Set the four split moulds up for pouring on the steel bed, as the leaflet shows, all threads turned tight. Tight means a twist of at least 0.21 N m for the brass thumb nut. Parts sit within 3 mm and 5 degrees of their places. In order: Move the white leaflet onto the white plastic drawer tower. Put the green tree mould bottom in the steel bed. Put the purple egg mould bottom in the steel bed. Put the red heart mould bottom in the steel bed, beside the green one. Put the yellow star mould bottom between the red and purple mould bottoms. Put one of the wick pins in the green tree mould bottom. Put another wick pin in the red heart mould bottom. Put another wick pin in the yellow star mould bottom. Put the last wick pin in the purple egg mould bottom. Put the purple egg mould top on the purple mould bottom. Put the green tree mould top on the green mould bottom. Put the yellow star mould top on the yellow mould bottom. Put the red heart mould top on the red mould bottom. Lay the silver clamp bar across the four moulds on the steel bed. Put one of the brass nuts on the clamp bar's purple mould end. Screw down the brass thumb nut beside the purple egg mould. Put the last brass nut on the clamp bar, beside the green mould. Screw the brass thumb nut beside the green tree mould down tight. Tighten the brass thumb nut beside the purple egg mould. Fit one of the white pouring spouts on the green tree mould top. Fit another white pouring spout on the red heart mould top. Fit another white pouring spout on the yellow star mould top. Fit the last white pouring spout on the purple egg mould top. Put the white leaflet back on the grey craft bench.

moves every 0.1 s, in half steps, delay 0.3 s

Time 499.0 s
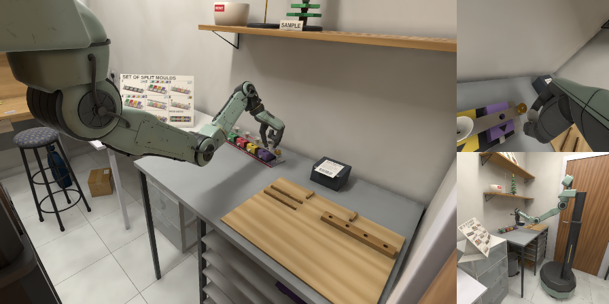C530 R552626495503600498598496481009t520535648i521571650m509554576r486552567e478600427

R501510513
R502508503503498501500
hold
R502500499502500499500
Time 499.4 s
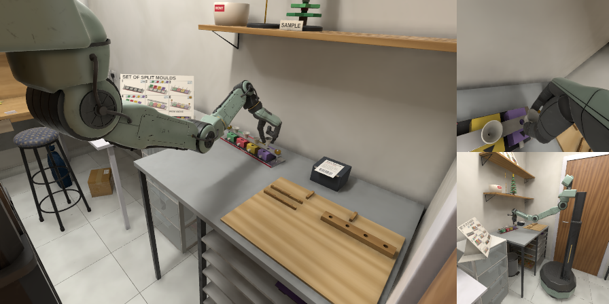C530 R552628506504600498599496487009t520535648i521571650m509554576r486552567e478591433

hold
R500500500
hold
hold
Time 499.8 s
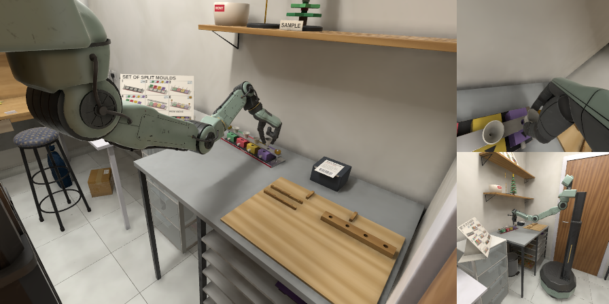C530 R552629506504600500599496488009t520535648i521571650m509554576r486552567e478592433

R503504501
R505508502498500501500
R503510501
R501510502
R500510500t502507499
R500508500
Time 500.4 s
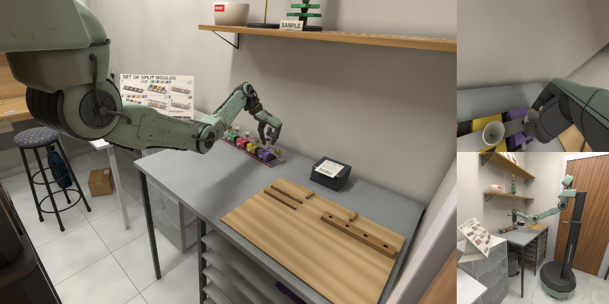C530 R552630507503600499599497488009t520535648i521571650m509554576r486552567e478591433

hold
hold
hold
R500504500
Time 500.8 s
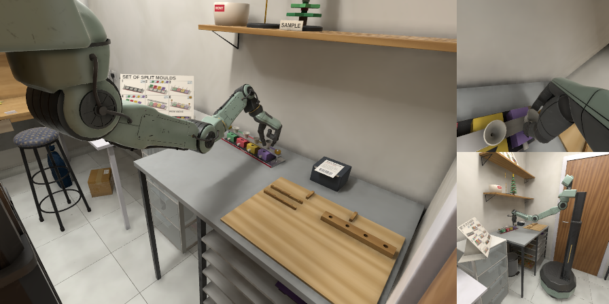C530 R553632507503600499599497488009t520535649i521571650m509554576r486552567e478591433

R500510500
R500510500
R500506500
hold
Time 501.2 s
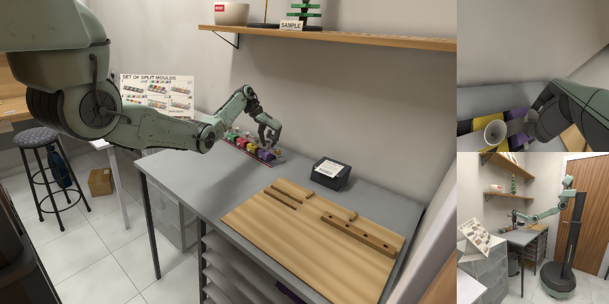C530 R553633507503600499599497488009t521535649i521571650m509554576r486552567e478591433

R499502498
hold
hold
Rt500506498i501494498
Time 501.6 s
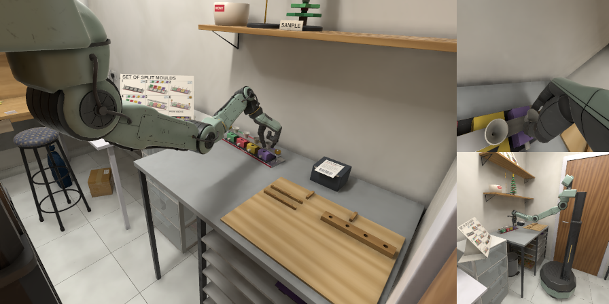C530 R553634507503600499599497488009t521535649i521571650m509554576r486552567e478591433

Rt500502500i500498500
Rt500499500i500501500
hold
Rt500499500
Rt500499500i500501500
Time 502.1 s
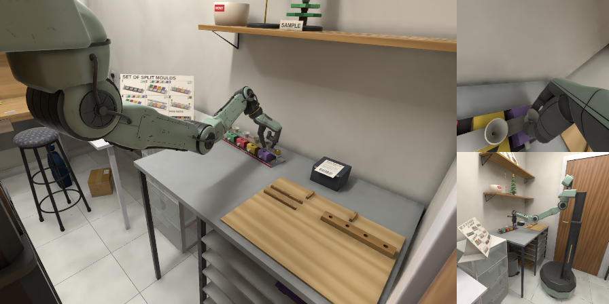C530 R553634507503600499599497488009t520535649i521572651m509554576r486552567e478592433

Rt500497500i499503500
Rt500494500i499509500m500499503r500498504
Rt500491500i499512499m500499504r500497507
Rt500490500i499512500m499499509r500497509
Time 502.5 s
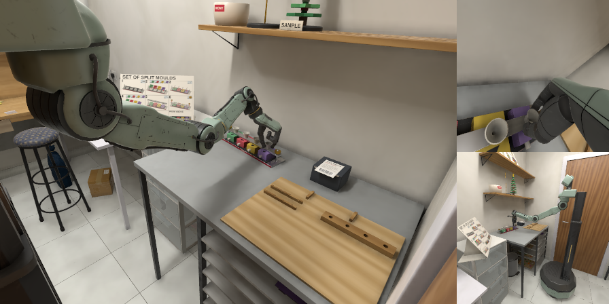C530 R553634507503600499599497488011t520533649i521573651m509554576r486552567e478592433

Rt499489500i499511500m500499505r500499507
Rt499489500i499511500m500500507r500499505
Rt500493500m500500503r500500503
Rt500498500m500500505r500500502
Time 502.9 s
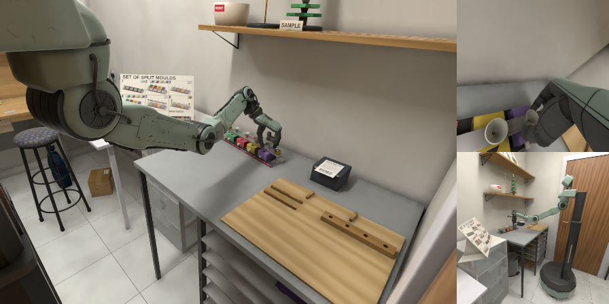C530 R552634507503600499599497488025t520524649i520585650m508553581r487549574e478592433

Rt500501500
Rt500502500m500500502
hold
hold
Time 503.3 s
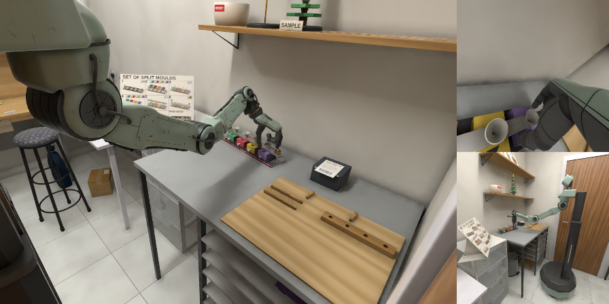C530 R553634507503600499599497488040t519515649i519596650m508553587r487549579e478592433

hold
R500498500
R500494500
R497476499500498500500
R495454498500494500500
R483436498500482500500
R470426496500472500500
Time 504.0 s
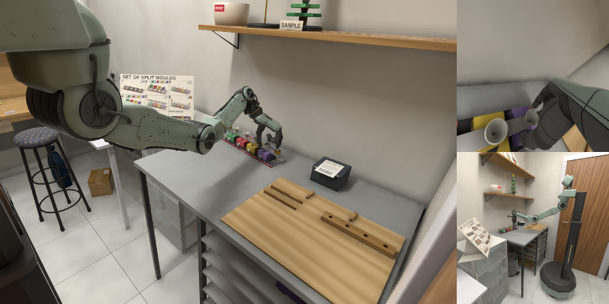C530 R553633507503600499599497488038t519516649i519596650m508553589r487549579e478592433

R459422493499464503500
R452420492500456504500
R449422492500450504500
R449424490497448504500
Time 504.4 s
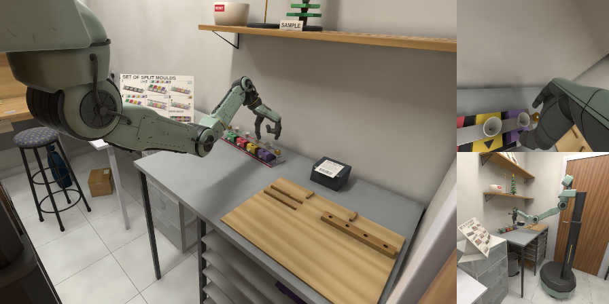C530 R549621506504600500600496500038t519516649i519596650m508553589r486549579e477594432

R452432492497454504500
R463450495499466503500
R476466498499476503500
R487480498499486503500
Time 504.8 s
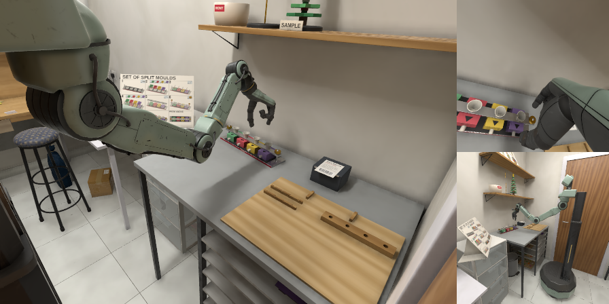C530 R538603504502600500593498536038t519516649i519596650m508553589r487549579e476598429

R495488498499492503500
hold
hold
hold
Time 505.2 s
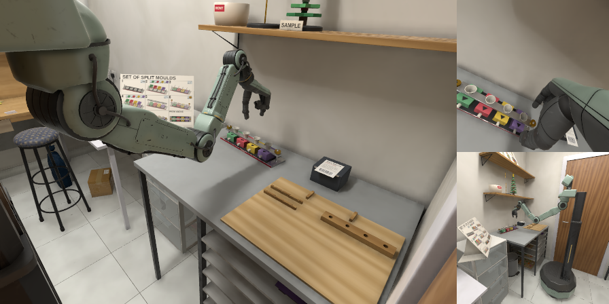C530 R532595504501600500585499553038t519516649i519596650m508553589r486549579e477597430

R500500500
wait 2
Ri501501500
Rt500495500i502507501m499500509
Rt500485501i505513501m498510533
Rt501481501i506522500m499543554
Rt501480499i507519499m501569547
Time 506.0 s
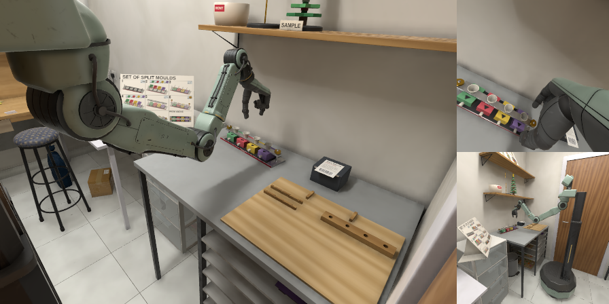C530 R531594503500600500584500554038t519516649i519596650m508553589r487549579e477597430

Rt500484497i507511499m502561524
Ri505507499m502530504
Rm500511500
Rt500498500m500504500
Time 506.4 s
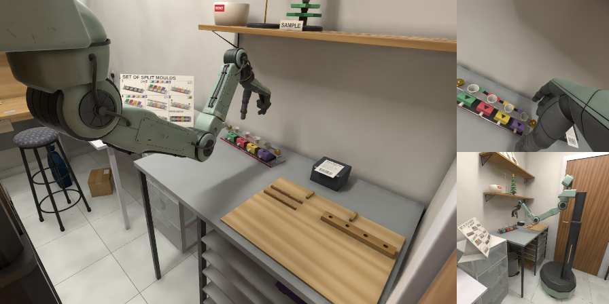C530 R531594503500600500584500554089t520497650i526618651m506592645r486549579e477597430

R500500496t500507501i500498500m500497500
R502496478504496495500t500512501i500495500m500491500
R504492459508492489500t500514501i500493500m500488500
R507488434510490485500t500511500i500493499m500489500
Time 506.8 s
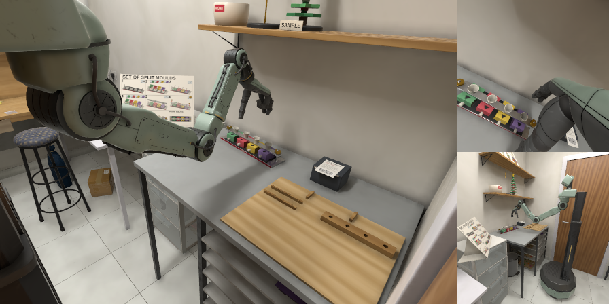C530 R531594503500600500584500554115t520487647i531624650m508625650r487549579e477597430

R510484415513486482500t500510500m500489500
R512484402516484480500t500511500i500495499m500489500
R513484399516484480500t500511500i500493499m500489500
R512486406515486482500t500512500i500491500m500489500
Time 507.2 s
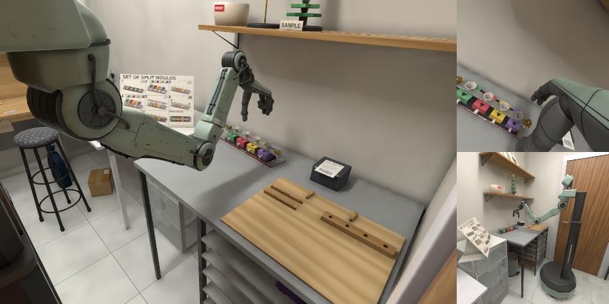C530 R533593495507600505581491558092t520502649i530614651m508613650r486549579e477604424

R512488418515486485500t500511500i501490500m500489500
R510490440512490489500t500510500i501489500m500489500
R507494459508494493500t500508500i500489500m500489500
R504498475504496495500t500507500i500489500m500495500
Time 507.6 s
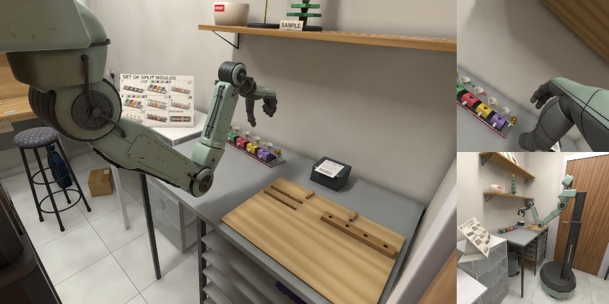C530 R536589475522596520571471565067t520515649i530605650m508599650r487549579e478617408

R503500485t500501500i500489500m500496500
R501498493500498500500t500502500i500495500
Rt500499500i500499500m500499500
Rt500504499i500499499m500497499r500500499
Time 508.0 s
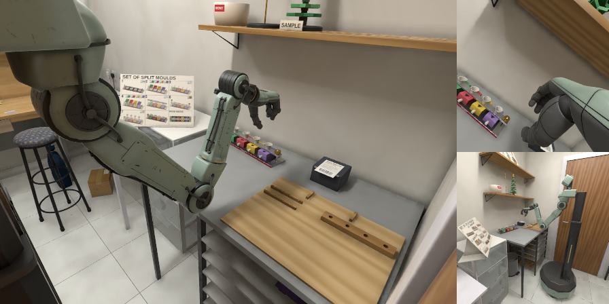C530 R537587465527592528564461566043t520526649i531591650m508586650r487549579e478622398

Rt500501500i500498500m500499500r500500501
Rt500501500r500499500
Rt500504500i500497500m500498500r500500498 B500500502
Rt500499500i499500500m501500500r501500500 B500500506
Rt500499500i500501500m500501500r500500501 B500500512
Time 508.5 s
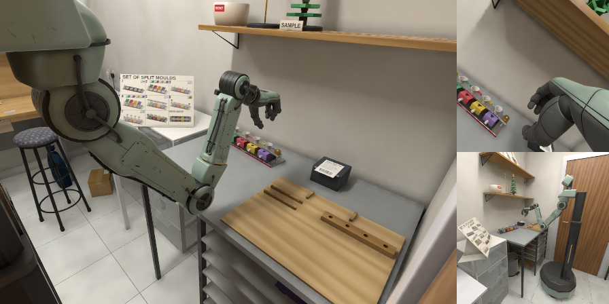C530 R538587464527592528564461567036t520529648i531585649m508583649r487549579e478622398

Ri500501500 B500500517
B500500522
R498500501 B500500526
B500500531
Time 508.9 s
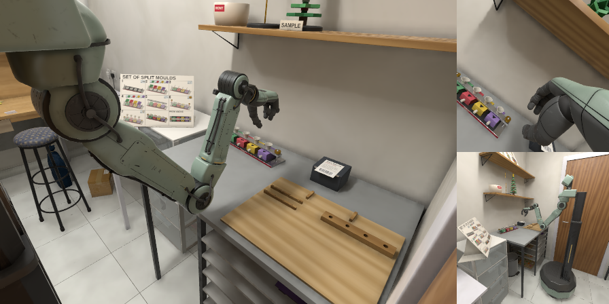C530 R535587466526592529562461568035t520529648i530583650m508583650r487548579e477622399

R498500501 B500500536
B500500540
B500500543
B500500547
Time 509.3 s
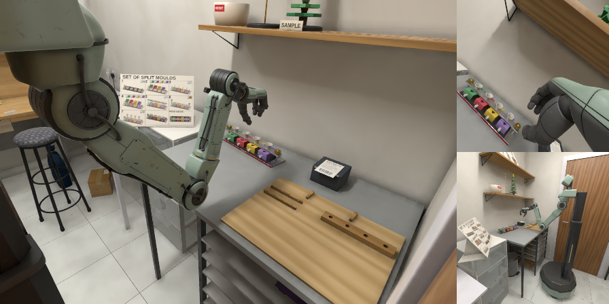C530 R525587475524592531557461572036t520528648i531584650m508584650r487548580e473622403

R498500501 B500500551
B500500555
B500500558
B500500560
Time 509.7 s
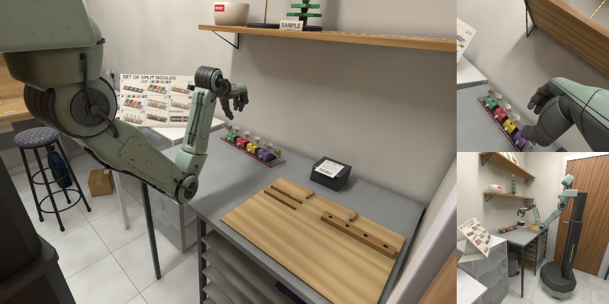C530 R507587487520592533547461579036t520528648i531584650m508584650r487548580e464622409

B500500562
B500500565
B500500567
B500500568
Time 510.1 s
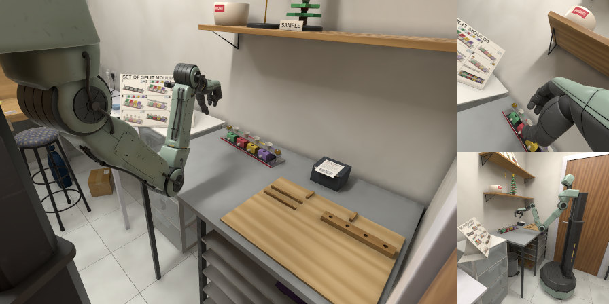C530 R480587500514592536532461586036t520528648i531584650m508584650r487548580e451623416

B500500569
B500500570
B500500570
B500500570
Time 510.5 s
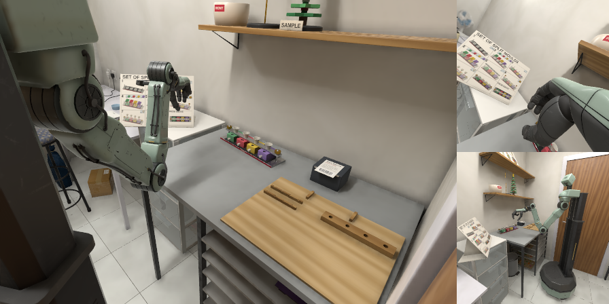C530 R446587509506592538514461591036t520528648i531584650m508584650r487548580e436622421

B500500570
B500500570
B500500568
B500500567
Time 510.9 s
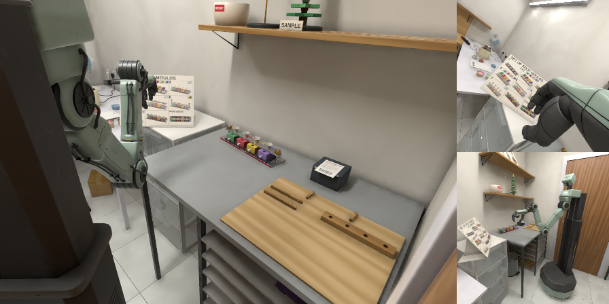C530 R410587511498592539494461592036t520528648i531584650m508584650r487548580e418622422

R500500500 B500500565
B500500563
B500500560
B500500558
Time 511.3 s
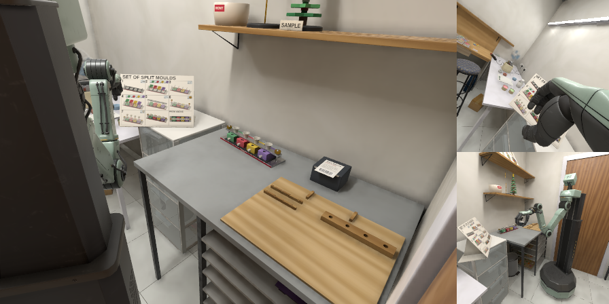C530 R375587505490592537475461589036t520528648i531584650m508584650r487548580e402622420

B500500555
B500500552
B500500548
B500500544
